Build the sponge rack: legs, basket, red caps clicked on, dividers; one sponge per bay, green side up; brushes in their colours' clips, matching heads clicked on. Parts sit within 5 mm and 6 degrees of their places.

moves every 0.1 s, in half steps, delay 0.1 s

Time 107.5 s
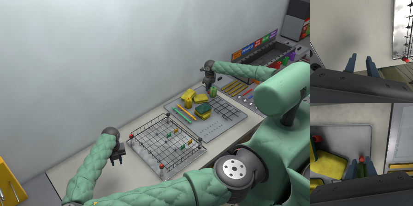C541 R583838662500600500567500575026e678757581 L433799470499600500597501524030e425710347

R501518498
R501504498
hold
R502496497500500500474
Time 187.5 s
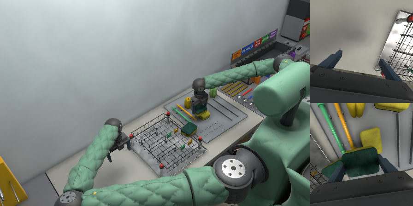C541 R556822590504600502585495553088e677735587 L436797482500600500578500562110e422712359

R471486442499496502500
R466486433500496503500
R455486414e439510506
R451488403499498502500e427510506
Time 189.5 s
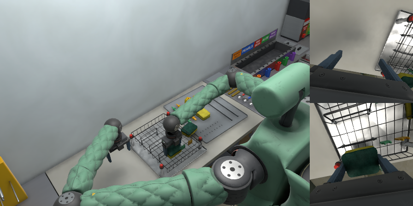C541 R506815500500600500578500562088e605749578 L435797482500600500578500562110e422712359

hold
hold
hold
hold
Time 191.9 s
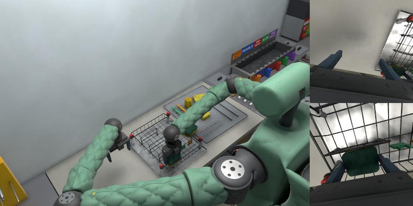C541 R506833499500600500578500563105e605757575 L435797482500600500578500562110e422712359

hold
R503488500
R503466500
R503444500
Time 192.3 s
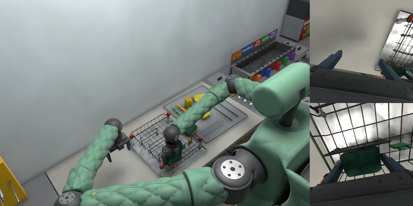C541 R506831499500600501578500563110e605758575 L435797482500600500578500562110e422712359

R503430500500494500500
R509432512500482500486
R526458548500460500500e530452526
R544484583500440500500
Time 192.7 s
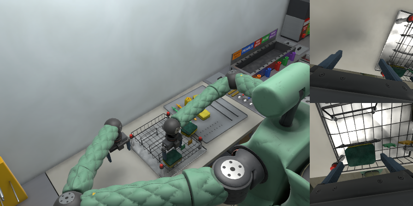C541 R507818501499600501571500570110e606751577 L435797482500600500578500562110e422712359

R551494603500430500500
R553498605500426500500
R551498603500426500500e576458526
R551496601501428498500
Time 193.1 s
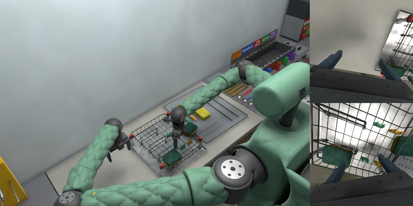C541 R518818523499600500527500596096e623741585 L436797482500600500578500562110e422712359

R550496602501428498500
R550498602500428500500
R553498605500426500500e568468510
R549502599501428498500
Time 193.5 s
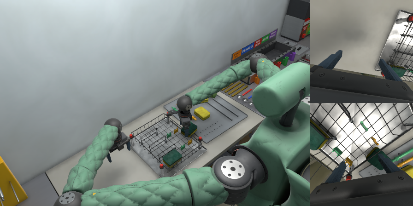C541 R528818545499600500473500596096e641733589 L435797482500600500578500562110e422712359

R543512584501428498500
R534530564500434500500
R519544538502456501500
R507546511502478501500e487518497
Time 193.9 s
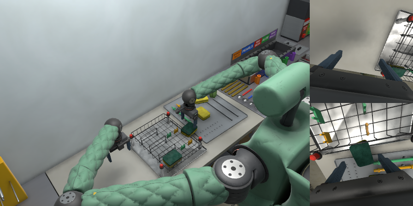C541 R536822561500600500431500572096e653729590 L435797482500600500578500562110e422712359

R503528500500492500500e481512498
R501506498500498500500e488510499
Re488508499
R504496498
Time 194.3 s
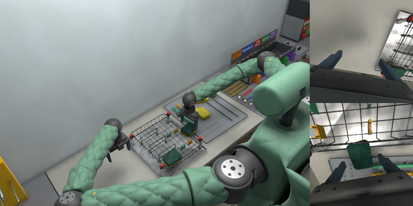C541 R536828562500600500427500568096e653731590 L435797482500600500578500562110e422712359

hold
hold
hold
R506510502494498505500
R509526505490496510500
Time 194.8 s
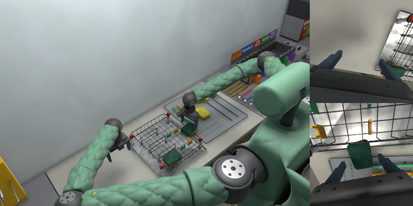C541 R536827562500600500427500568096e653731590 L435797482500600500578500562110e422712359

R510538503491496508500
R504542498
R501542496
R498536496
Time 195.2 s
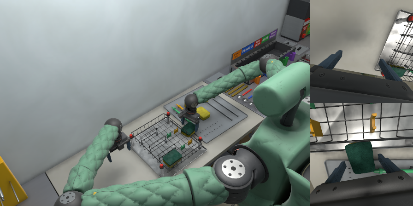C541 R537835562495600494425500567096e656736589 L436797482500600500578500562110e422712359

R500520497
R503504500
hold
R504498501499500502462
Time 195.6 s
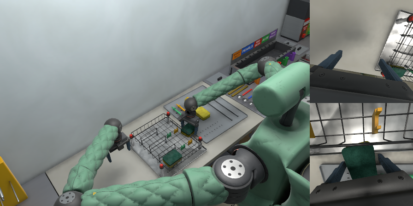C541 R536840562495600494425500567096e655739589 L435797482500600500578500562110e422712359

R503498500
hold
hold
hold
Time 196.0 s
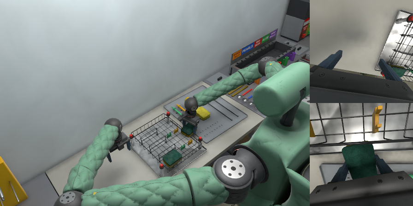C541 R537840562495600494425500567070e655739589 L435797482500600500578500562110e422712359

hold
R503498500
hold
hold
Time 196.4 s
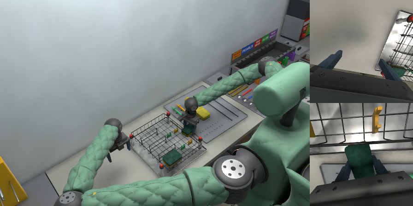C541 R537840562495600494425500567059e655739589 L435797482500600500578500562110e422712359

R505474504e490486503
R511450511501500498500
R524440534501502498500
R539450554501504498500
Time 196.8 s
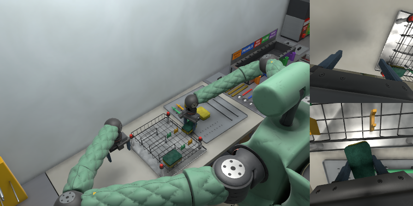C541 R538834564495600494425500567060e657735589 L435797482500600500578500562110e422712359

R552462571504506498497
R555476579502506497500e541480499
R558488586502506497500e540482498
R556498584505506496500e534494496
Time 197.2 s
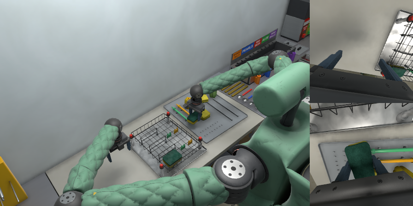C541 R548827580497600496428500570058e668729589 L436797482500600500578500562110e422712359

R559508584505506496500e532500495
R555514576502506497500e524502496
R533508546
R512502514
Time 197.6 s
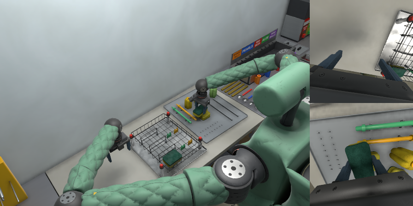C541 R560829597499600498432501573058e678727588 L435797482500600500578500562110e422712359

hold
R501496498
hold
R505500504
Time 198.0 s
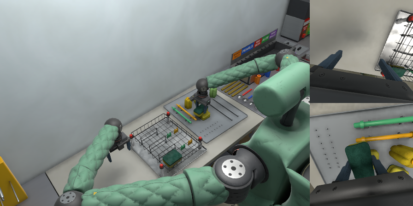C541 R560829597499600499431500573058e678727588 L435797482500600500578500562110e422712359

R511504511
R518506519501502498500
R520506523
R515512517503502500500
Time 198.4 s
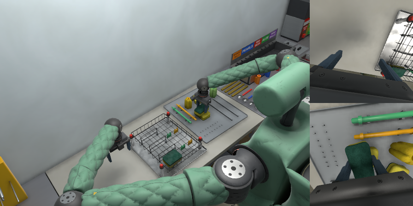C541 R562831600500600499432501573058e680728588 L436797482500600500578500562110e422712359

R508520506
R501516498
hold
hold
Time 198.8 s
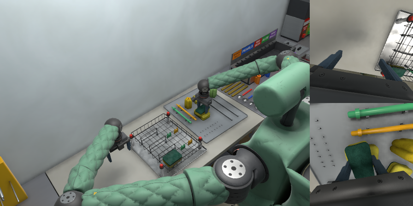C541 R563834602500600500432500574058e680729587 L436797482500600500578500562110e422712359

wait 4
R501498498
hold
hold
R501498498500500500539
hold
hold
hold
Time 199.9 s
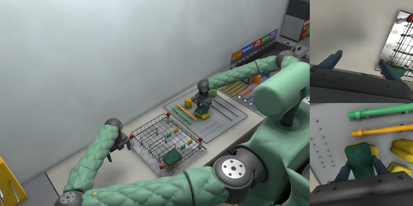C541 R563834602500600500432500574072e680729587 L435797482500600500578500562110e422712359

hold
hold
R503494500
R503476500
R501454498500502500500
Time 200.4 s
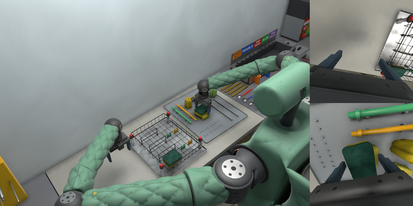C541 R563834602500600500432500574097e680729587 L435797482500600500578500562110e422712359

R501444498500516500500e495480504
R501448498500532500514e495480504
R503466500500548500500
R502484501500560500500
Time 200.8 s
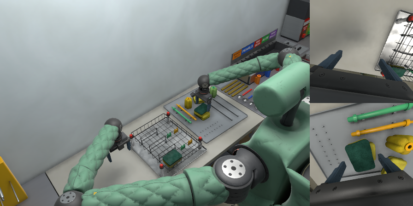C541 R563824602500600500442500581097e682725587 L436797482500600500578500562110e422712359

R503496500500568500500
R503496500500568500500e489510501
R503494500500570500500
R501494498499570502500e489508501
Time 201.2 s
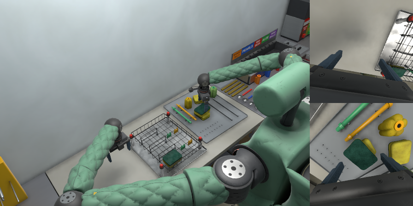C541 R563822602500600500485500599110e683726587 L435797482500600500578500562110e422712359

R501496498499566502500
R503494500500566500500
R503496500500568500500e488506503
R503496500500568500500
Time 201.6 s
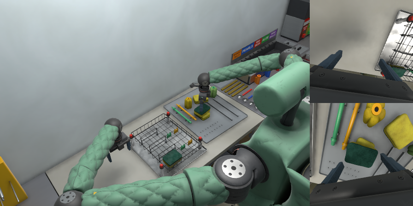C541 R563822602500600500535500594110e683727587 L436797482500600500578500562110e422712359

R501494498500558500500
R501494498500542500500
R501496498500524500500
R503498500500510500500
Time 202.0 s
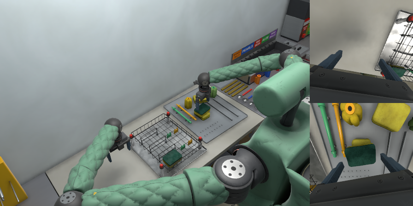C541 R563821602500600500571500570110e684727587 L435797482500600500578500562110e422712359

hold
hold
R501496498
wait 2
R500516497500498500500
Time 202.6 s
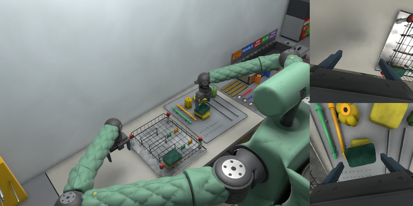C541 R563821602500600500574500567110e684728587 L435797482500600500578500562110e422712359

R499534494
R499542494e475518503
R501540498
R503536500
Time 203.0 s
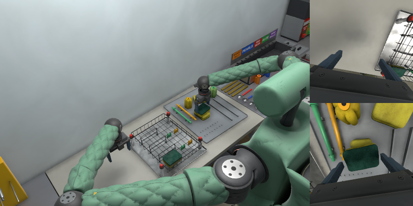C541 R563828601500600500573500568110e682730587 L435797482500600500578500562110e422712359

R504532498
R501516498
hold
hold
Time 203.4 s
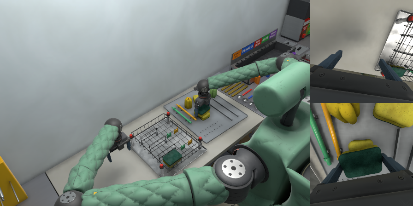C541 R563834602500600500573500568110e681733587 L436797482500600500578500562110e422712359

R501496498502500501477
hold
hold
hold
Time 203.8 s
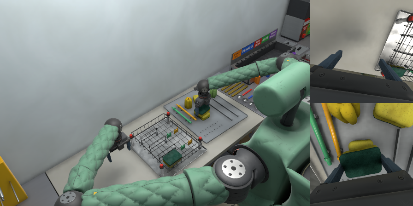C541 R563834601500600500573500568096e681733587 L435797482500600500578500562110e422712359

hold
hold
hold
R499472494
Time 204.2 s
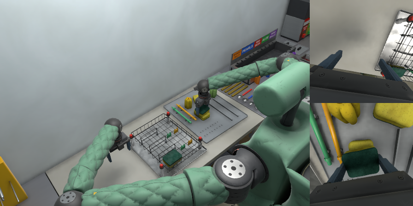C541 R563834601500600500573500568088e681733587 L435797482500600500578500562110e422712359

R493446487
R473436463e473480509
R464454452
R477478472
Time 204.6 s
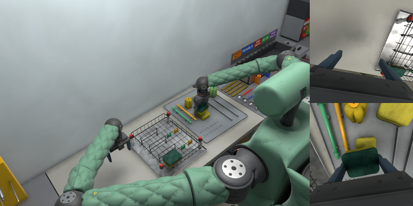C541 R559824596499600500573500568088e680729587 L436797482500600500578500562110e422712359

R495494494
hold
hold
hold
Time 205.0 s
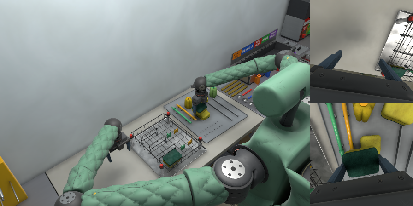C541 R557823594500600500573500568087e678729588 L435797482500600500578500562110e422712359

hold
R488488483
R474480465500502500500
R463472453
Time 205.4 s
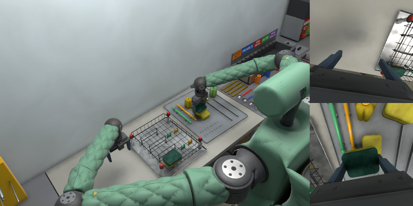C541 R555822592500600500574500568088e677729588 L436797482500600500578500562110e422712359

R456470446500502500500
R446470433500502500500e434498510
R434472418500502500500e421500510
R431482416500502500500e414510506
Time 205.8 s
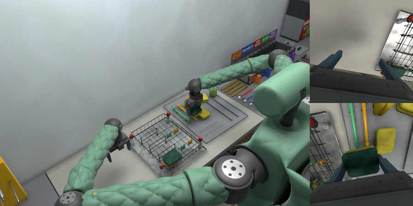C541 R544816579500600501575500566087e668728589 L435797482500600500578500562110e422712359

R431490413500502500500e406514503
R431496413e406516500
R432496414499502502500e404516496
R432498412499502502500e404516493
